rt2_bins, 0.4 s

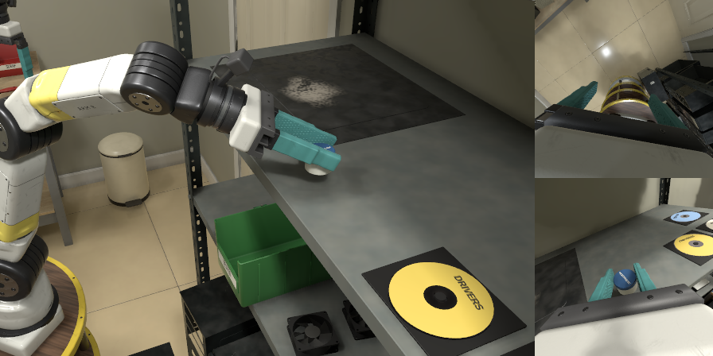R 133 -824 1505, 34 -84 -43, -93 -38 0, 43. L 495 154 1323, 0 0 -100, 0 -100 0, 110. Camera -511 -981 1904, 77 30 -56, 36 -93 0

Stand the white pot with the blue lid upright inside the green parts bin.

0 117 195 129 127 128 145 175 128 128 128 128 128 128 0
